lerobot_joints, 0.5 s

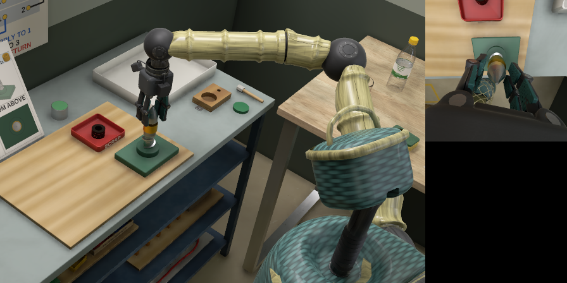R joints 122 29 64 89 -62 -83 -125, 800 -88 170, 0 0 -100, -5 -100 0, 46. Torso joints 511. Camera -334 827 1276, 54 -56 -63, -62 -77 16
{"j1.pos": 122.0, "j2.pos": 28.8, "j3.pos": 64.2, "j4.pos": 88.8, "j5.pos": -62.1, "j6.pos": -82.6, "j7.pos": -125.4, "grip.pos": 41, "t1.pos": 511.5}

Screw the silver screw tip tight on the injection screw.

{"j1.pos": 119.2, "j2.pos": 29.8, "j3.pos": 68.4, "j4.pos": 88.8, "j5.pos": -64.7, "j6.pos": -85.1, "j7.pos": -160.8, "grip.pos": 6, "t1.pos": 512.4}
